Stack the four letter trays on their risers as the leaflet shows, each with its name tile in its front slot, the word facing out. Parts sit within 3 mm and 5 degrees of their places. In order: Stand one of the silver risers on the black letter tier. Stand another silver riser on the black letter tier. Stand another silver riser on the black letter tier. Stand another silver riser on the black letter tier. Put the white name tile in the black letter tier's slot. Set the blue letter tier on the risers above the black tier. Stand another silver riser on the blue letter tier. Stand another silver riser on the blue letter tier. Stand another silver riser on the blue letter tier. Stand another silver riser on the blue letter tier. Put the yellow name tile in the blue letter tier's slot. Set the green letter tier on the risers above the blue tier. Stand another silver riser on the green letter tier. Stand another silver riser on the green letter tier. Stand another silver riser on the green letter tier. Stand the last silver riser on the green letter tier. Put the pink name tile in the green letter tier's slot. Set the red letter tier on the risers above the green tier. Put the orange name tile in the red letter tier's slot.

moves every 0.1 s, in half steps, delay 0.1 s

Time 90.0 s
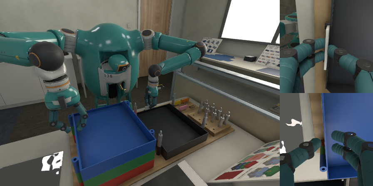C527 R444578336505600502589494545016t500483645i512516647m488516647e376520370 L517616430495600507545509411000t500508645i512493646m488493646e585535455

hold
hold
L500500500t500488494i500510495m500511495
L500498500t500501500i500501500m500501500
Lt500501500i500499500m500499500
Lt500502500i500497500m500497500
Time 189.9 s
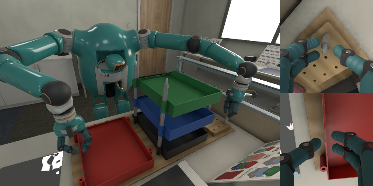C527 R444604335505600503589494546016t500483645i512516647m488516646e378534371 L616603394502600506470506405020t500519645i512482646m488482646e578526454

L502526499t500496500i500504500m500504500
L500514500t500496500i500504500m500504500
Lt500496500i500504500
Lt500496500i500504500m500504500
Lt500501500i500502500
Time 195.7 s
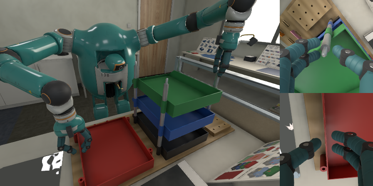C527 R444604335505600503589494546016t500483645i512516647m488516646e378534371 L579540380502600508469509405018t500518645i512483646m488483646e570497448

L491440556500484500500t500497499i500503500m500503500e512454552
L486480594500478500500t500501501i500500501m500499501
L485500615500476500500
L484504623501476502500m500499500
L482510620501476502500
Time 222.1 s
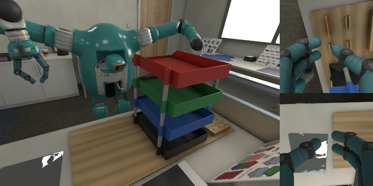C527 R398553374505600503588494546015t500483645i512516646m488516646e330498409 L582588458498600503527503404016t500517646i512484647m488484647e576504527

L500584500506478501500
L502572499506480501500
L500560500504484502500
R500500500 L500538500501490502500
L501516502
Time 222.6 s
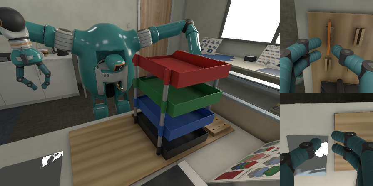C527 R398558374505600503588494546015t500483645i512516646m488516646e330499409 L582609458496600508545509411016t500517646i512484647m488484647e582504513

hold
hold
hold
L500514497502500499500
L502528496t500496500i500504500m500504500
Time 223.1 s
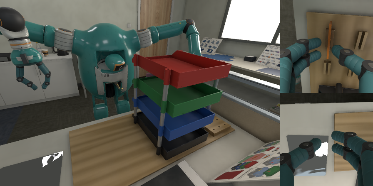C527 R398558374505600503588494546015t500483645i512516646m488516646e330499409 L582611458495600508546509412016t500517646i512484647m488484647e582504511

L502534499t500495500i500505500m500505500
L500532500t500495500i500505500m500505500
L500518500t500495500i500505500m500505500
Lt500495500i500505500m500505500
L500500500499500498500t500495500i500505500m500505500
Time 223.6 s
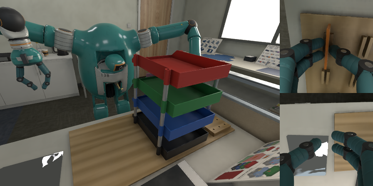C527 R398558374505600503588494546015t500483645i512516646m488516646e330499409 L583618458496600509546510412005t500512646i512489647m488490647e584506505

Lt500499500i500503500m500503500
Lt500490495i500508496m500508496
L500498500t500480489i500515492m500515492
L500484500t500474484i500520489m500520489
L500462500
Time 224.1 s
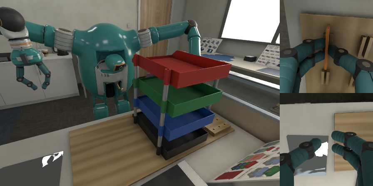C527 R398558374505600503588494546015t500483645i512516646m488516646e330499409 L583618458496600508546509412000t500509645i512493646m488493646e584506505

L500434500497500500500t500475485m500520490
L498412501496500501500i500520490
L499394498494502502500
L499384498493502501500
L500380500493500501500
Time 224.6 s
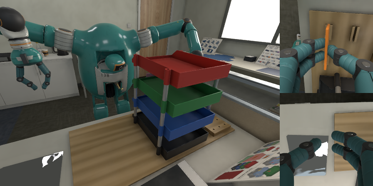C527 R398558374505600503588494546015t500483645i512516646m488516646e330499409 L583598458496600504546506411000t500508645i512493646m488493646e579503520

L498380501494500502500
L500376500493500503500
L500376500491500502500e486510527
L500378500493500501500e494512515
L502378499493500501500e500504503
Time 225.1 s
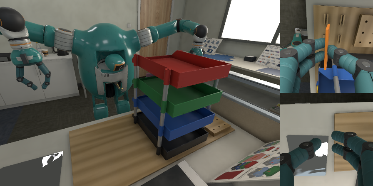C527 R398558374505600503588494546015t500483645i512516646m488516646e330499409 L582564458495600497546499411000t500508645i512493646m488493646e572504534

L502378499494500502500e505500491
L497378497494500502500e511496481
L478386489493502503500e516490472
L455396480494502505500e519484464
L425424468498500507500e520480455
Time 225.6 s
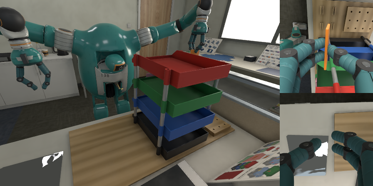C527 R398558374505600503588494546015t500483645i512516646m488516646e330499409 L580531457494599489545493411000t500508645i512493646m488493646e573504531

L404460457500500510500
L391482452502502512500
L389494451502502512500
L386500451506500508500
L383502451510500502500
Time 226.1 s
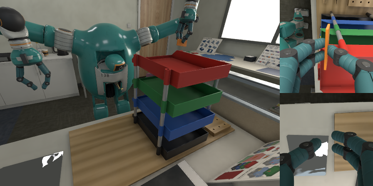C527 R398558374505600503588494546015t500483645i512516646m488516646e330499409 L555520447487598489545496411000t500508645i512493646m488493646e578498518

L384502449513500497500e508454386
L387502450515500496500e495448376
L395512453515500496500
L410524462515500496500
L443532477510500497500
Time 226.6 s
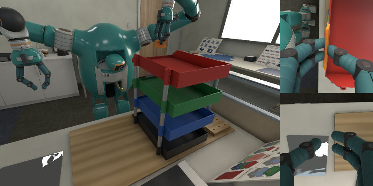C527 R398559374505600503588494546015t500483645i512516646m488516646e330499409 L524521434490600501545505411000t500508645i512493646m488493646e578486486

L477538490504500499500
L496524498
L501508502
hold
hold
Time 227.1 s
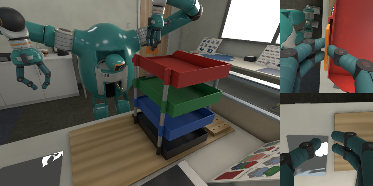C527 R398558375505600503588494546015t500483645i512516646m488516646e330499409 L516528431492600506545509411000t500508645i512493646m488493646e576484476

L500506497499502506500
L501510494499502511500
L500510497499502508500
L499510498
L499510498498500501500
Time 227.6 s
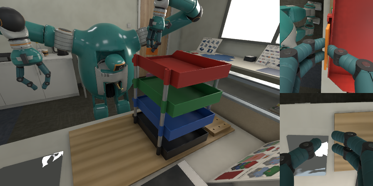C527 R398558374505600503588494546015t500483645i512516646m488516646e330499409 L516529430486599505543511411000t500508645i512493646m488493646e577486478

L499510498
L502506499
L503502497
L503500497
L503500500
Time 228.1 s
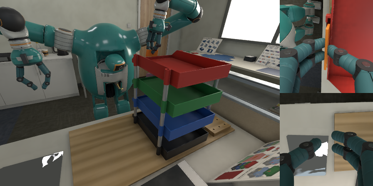C527 R398558374505600503588494546015t500483645i512516646m488516646e330499409 L516531430486599505543510410000t500508645i512493646m488493646e578487478

L507500502
L508500504
L508500504
L507502502502500499500
L503504500503500495500
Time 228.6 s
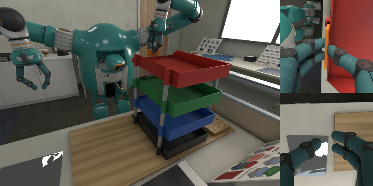C527 R398558374505600503588494546015t500483645i512516646m488516646e330499409 L518531431486599505543510410000t500508645i512493646m488493646e578487480

L499504498504500489500
L496506498506500488500
L496510498505500491500
L497514500
L498514501
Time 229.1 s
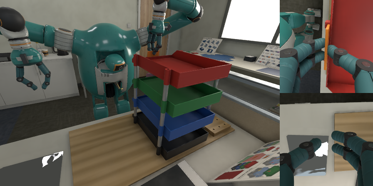C527 R398558374505600503588494546015t500483645i512516646m488516646e330499409 L517533430494599509544511411000t500508645i512493646m488493646e577486475

L500508500
hold
hold
Lt500481490i500515492m500516492
L500498500t500493497i500505498m500506498
Lt500501500i500499500m500499500
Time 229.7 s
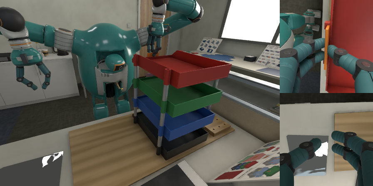C527 R398558374505600503588494546015t500483645i512516646m488516646e330499409 L517535430494599509544511411000t500508645i512493646m488493646e577487474

Lt500502500i500498500m500498500
Lt500503500i500497500m500497500
Lt500503500i500496500m500496500
Lt500507500i500493500m500493500
hold
